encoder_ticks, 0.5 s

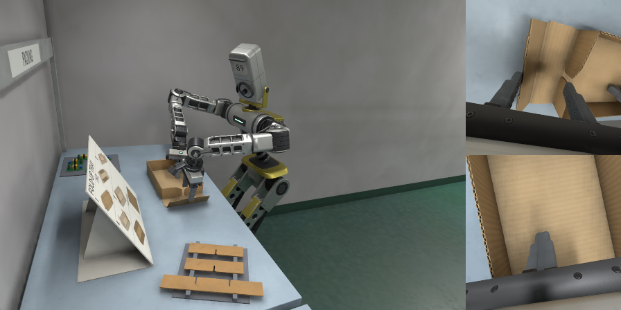R joints 103 18 -116 101 91 -41 -6, 448 43 18, 20 42 -89, 98 -7 18, 0. L joints 109 52 -117 84 118 -74 21, 494 269 64, -2 -28 -96, -6 -96 28, 66. Torso joints 298. Base. Camera 901 1179 615, -51 -78 -36, -85 52 9
3225,2258,733,3192,3083,1586,1983,0,3287,2639,722,3004,3395,1209,2288,66,298,0,0,2048

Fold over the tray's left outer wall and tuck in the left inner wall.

3207,2246,725,3176,3077,1594,1980,0,3220,2729,839,2981,3422,1166,1959,30,297,0,0,2048
